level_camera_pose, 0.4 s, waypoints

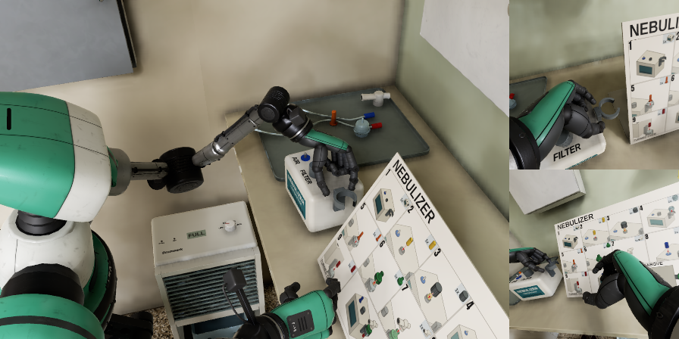R 52 724 557, 14 52 84, 98 -20 -4, 28, tips 15 17 125, 15 76 125, 6 44 74, -10 40 66, -21 39 60. L 128 736 819, 12 86 -50, -97 -1 -24, 25, tips 15 -19 125, 15 -75 126, 7 -43 74, -10 -40 66, -21 -39 59. Base. Camera 867, -4 64 77, 100 7 0
R513681389514552584598480496028t500500500i500500500m500500500r500500500l500500500 L532684455512586450403499476025t500500500i500500500m500500500r500500500l500500500 B500500500

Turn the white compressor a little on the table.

R513681389514552584598480496029l501500500 L532684455512586450403499476016t500494500i500506500l500500499
